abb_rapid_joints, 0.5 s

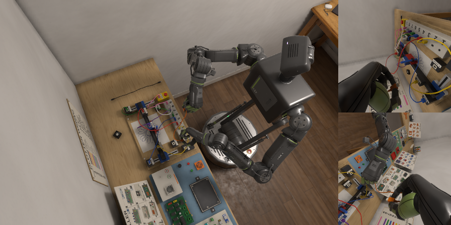R joints 90 23 -43 91 76 -93 -42, 540 -64 414, 59 -9 -80, 1 99 -10, 0, tips 15 37 123, 16 59 124, 7 45 63, -10 42 56, -22 42 51. L joints 54 26 -48 104 45 -57 -51, 588 24 205, 81 -1 -58, 1 100 -1, 2, tips 17 -34 106, 18 -57 108, 6 -45 63, -10 -43 56, -22 -41 51. Torso joints 457. Base. Camera 823 289 1424, -19 -33 -92, -91 42 3
T_ROB_R: MoveAbsJ [89.8,22.7,-43.4,90.6,76.1,-92.9,-42.1], vmax, fine, tool0;
T_ROB_R: g_MoveTo 0.3;
T_ROB_R: Set_thumb [14.5,36.8,122.9];
T_ROB_R: Set_index [15.8,59.3,124.2];
T_ROB_R: Set_middle [6.5,44.9,62.6];
T_ROB_R: Set_ring [-10.0,42.3,55.9];
T_ROB_R: Set_little [-22.0,42.2,50.7];
T_ROB_L: MoveAbsJ [53.8,26.3,-48.0,104.0,45.1,-56.7,-50.8], vmax, fine, tool0;
T_ROB_L: g_MoveTo 1.8;
T_ROB_L: Set_thumb [16.9,-34.2,106.5];
T_ROB_L: Set_index [18.4,-57.0,108.0];
T_ROB_L: Set_middle [6.3,-44.8,63.0];
T_ROB_L: Set_ring [-10.1,-42.7,56.2];
T_ROB_L: Set_little [-22.3,-41.4,50.6];
Set_torso [457.3];
Set_base [0.0,0.0,0.0];

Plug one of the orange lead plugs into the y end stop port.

T_ROB_R: MoveAbsJ [94.6,15.3,-46.3,82.2,73.6,-92.8,-42.7], vmax, fine, tool0;
T_ROB_R: g_MoveTo 0.0;
T_ROB_R: Set_thumb [16.0,45.6,119.9];
T_ROB_R: Set_index [16.8,50.7,121.1];
T_ROB_R: Set_middle [6.5,45.0,63.4];
T_ROB_R: Set_ring [-10.5,41.9,56.5];
T_ROB_R: Set_little [-21.5,41.7,51.0];
T_ROB_L: MoveAbsJ [51.4,21.4,-50.9,100.2,38.7,-53.6,-49.6], vmax, fine, tool0;
T_ROB_L: g_MoveTo 0.4;
T_ROB_L: Set_thumb [16.9,-40.1,103.7];
T_ROB_L: Set_index [20.2,-50.3,103.9];
T_ROB_L: Set_middle [6.2,-45.0,63.4];
T_ROB_L: Set_ring [-10.3,-42.5,56.4];
T_ROB_L: Set_little [-22.0,-41.5,50.5];
Set_base [0.1,0.0,0.0];
